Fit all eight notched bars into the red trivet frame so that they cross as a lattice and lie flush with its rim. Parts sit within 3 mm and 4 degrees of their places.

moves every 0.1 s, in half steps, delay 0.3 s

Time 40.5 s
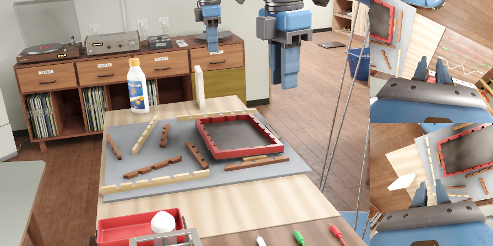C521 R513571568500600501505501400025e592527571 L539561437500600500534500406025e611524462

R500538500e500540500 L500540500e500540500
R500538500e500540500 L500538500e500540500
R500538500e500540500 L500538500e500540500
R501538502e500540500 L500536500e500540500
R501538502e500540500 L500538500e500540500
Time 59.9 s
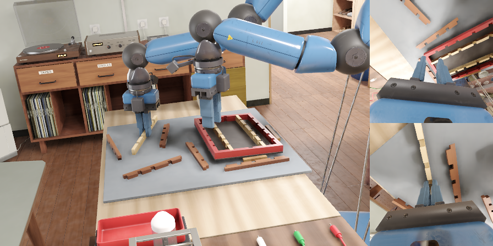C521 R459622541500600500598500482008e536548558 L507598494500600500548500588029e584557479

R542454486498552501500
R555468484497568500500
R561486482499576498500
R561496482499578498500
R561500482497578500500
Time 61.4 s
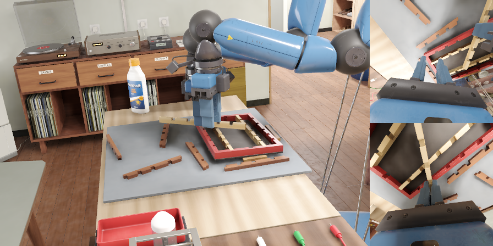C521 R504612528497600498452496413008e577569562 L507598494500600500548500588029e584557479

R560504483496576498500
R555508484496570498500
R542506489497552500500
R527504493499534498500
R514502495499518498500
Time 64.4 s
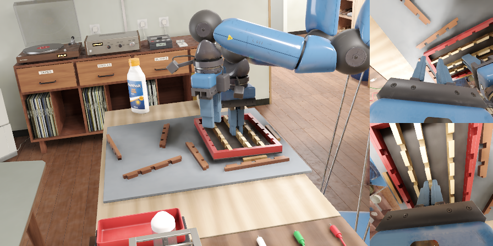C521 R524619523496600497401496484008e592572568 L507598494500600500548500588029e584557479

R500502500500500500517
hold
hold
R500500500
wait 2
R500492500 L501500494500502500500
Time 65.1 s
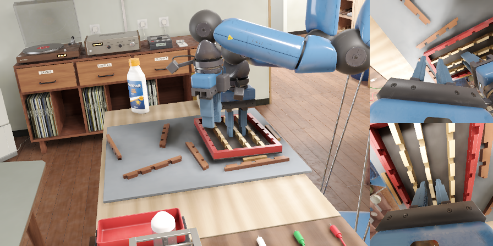C521 R524620523496600497401496484025e592572568 L507598494500600500548500588029e584557479

R500480500 L499500486500504500500
R492466496500498500500 L494500465500510500500
R476450491 L489500438500522500500
R454456482502496499508 L485500416500528500500
R430476470503492498500 L484500405500532500500
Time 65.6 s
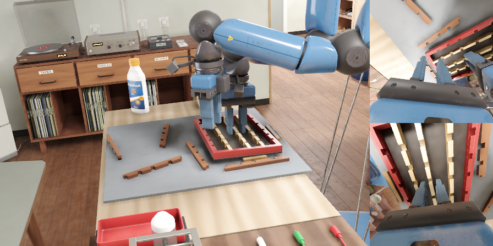C521 R523615523496600497401496483025e591572567 L506598490500600500552500586029e584557477

R414492464505492496500 L485500409500530500500
R407498462503492498500 L488500427500524500500
R417506465500492497500 L491500452500518500500
R435518473502492499500 L496498478
R458528484 L500498493498502501500
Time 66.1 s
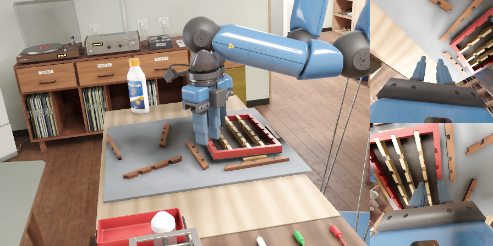C521 R506609516499600499402498478033e576569558 L503598468500600500571500570029e582556470

R481532492500498500500
R496524498
R500512500
hold
hold
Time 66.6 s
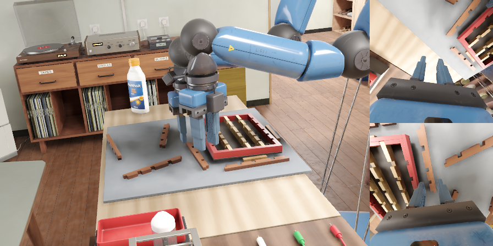C521 R493616510500600500404501473033e562563550 L502598463500600500575500566029e581555467

hold
R500506500
R500512500
R498520501
R498526501
R500522500
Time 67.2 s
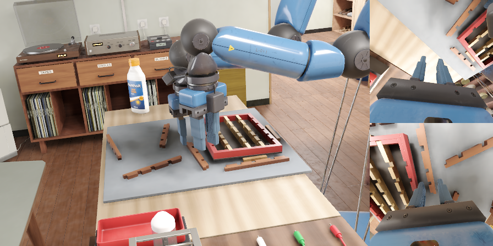C521 R493617510500600500404500473033e562563551 L502598463500600500575500566029e581555467

R500512500500500500467
R500506500
hold
hold
hold
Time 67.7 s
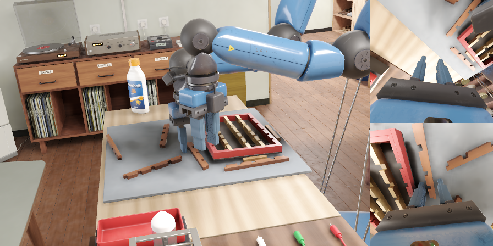C521 R493623510500600500404500473033e562563551 L502598463500600500575500566029e581555467

hold
R501496502498500501500 L501500502
R503482500497496502500 L502500506503500498500
R504466499494490505500 L503498510506498495500
R507448500487480510500 L505498521514494492500
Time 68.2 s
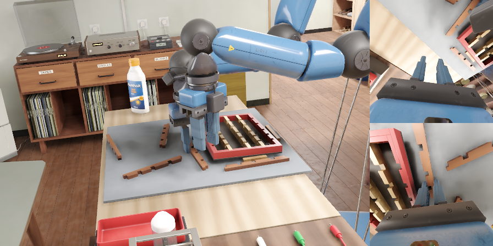C521 R493623510500600500404500473015e562563551 L502598463500600500575500566029e581555467

R507434500479468515500 L507500532520490487500
R512442499474460519500 L510500540525488484500
R512456499473456525500 L512498546528488481500
R512464499474456529500 L512496546528486481500
R513466498475458531500 L512498546527486480500
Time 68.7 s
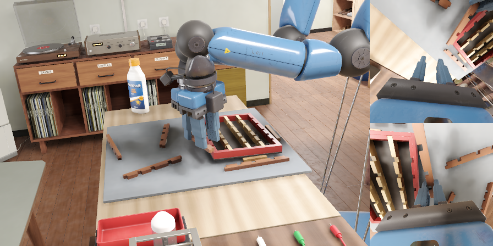C521 R494610510492599486411486456015e570567557 L503599469507599513571486569029e578553466

R513472498477460532500 L510498547529488479500
R512482499478462534500 L510496547529488479500
R510496500483470530500 L511496544526488478500
R507504500489478523500 L511496544526490478500
R504504499495488514500 L511494544527490475500
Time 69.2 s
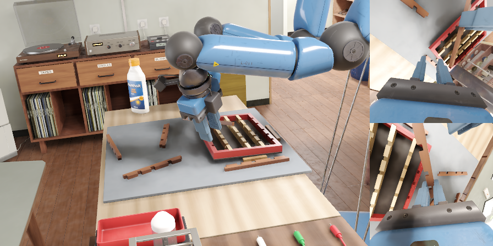C521 R498601510476587457444452433015e584571566 L506598482522588541556454569029e572549465

R502502499498494504500 L509494543527490475500
R500500500498498501500 L507496540523492478500
L507496532518492481500
L505496521512494489500
L503498510506498495500
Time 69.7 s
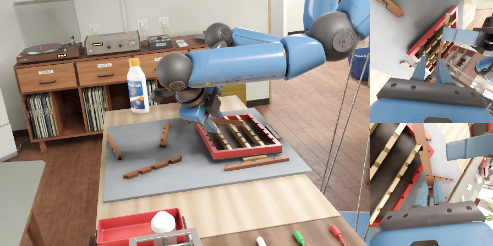C521 R499601510471580447462440430015e589572568 L509597494534571562538430560029e568544464

L501498504
hold
hold
L504502505
R500498500 L507506510
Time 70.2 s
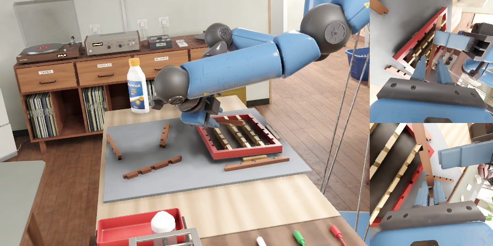C521 R499601510471579447462439430015e590572568 L510596499538560570529420553029e565541464

L512514519
L513518525
L513516520498498501500
L508512511498498501471
L504506505
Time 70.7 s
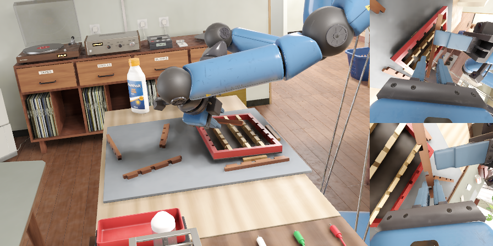C521 R499601510471579447462439430015e590572568 L512599502538561570529420553029e567543466

hold
hold
hold
hold
R500500500500500500515
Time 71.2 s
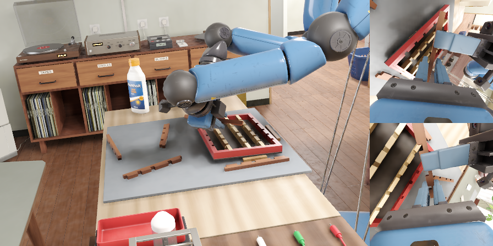C521 R499601510471579447462439430015e590572568 L513601504537561570529421554013e569545467

hold
hold
hold
hold
R496494508502502499500
R485488516502506496500
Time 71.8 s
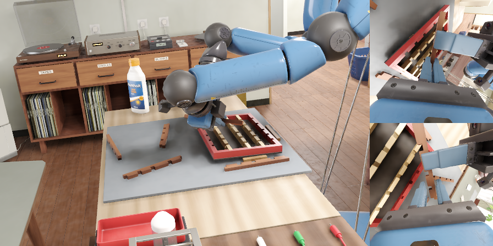C521 R499601510471579447462439430030e589572568 L513601504537561570529421554008e569545467

R461490521504514492500 L501500502501502502500
R439500525507522490500 L501500502501504504500
R419512525509526488500 L502504499499512516500
R407522522509528488500 L503506498498522531500
R401524521510530490500 L508510497497538547500
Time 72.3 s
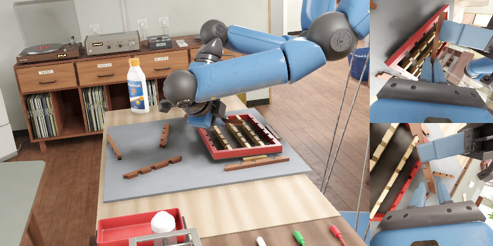C521 R495600513471581450456442431030e585571567 L513601504537561570530421554008e569545467

R401524521510532490495 L510512497495550556500
R401524521508532491500 L512514496492556560500
R402524523510532493500 L509514496491560559500
R404524521509534496500 L508512494488564554500
R404522519509532496500 L508512494485568551500
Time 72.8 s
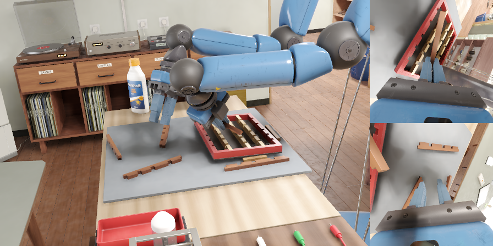C521 R467606519468589467431455444030e559563560 L515604504530578556573444538008e578554471

R416520518508528497500 L509512496483572545500
R434514514506522498500 L509512496481574541500
R460510510503514500500 L510510493477574537500
R481502504501508502500 L510510493475576533500
R494500502 L509508496475576526500
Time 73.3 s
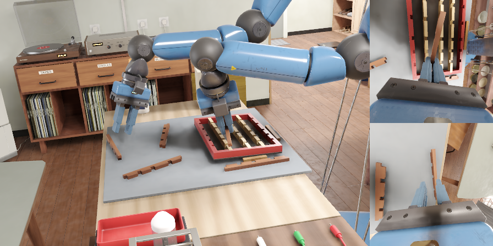C521 R442612524466593484415463463025e537548554 L517607502515595529598490483008e588560476

L509508496475576521500
L509508496481576514500
L510512497486576508500
L510512500492566503500
L510514500497554500500
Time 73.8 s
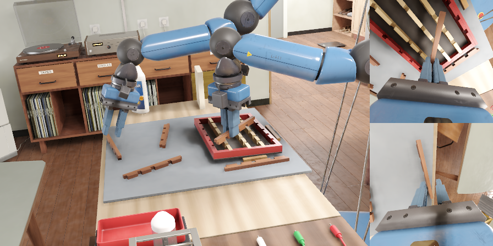C521 R437613525465593486413463467025e534545554 L519610501499600501562501422008e597564480

L506508501499534498500
L503504500499516498500
L501500502500506500500
hold
hold
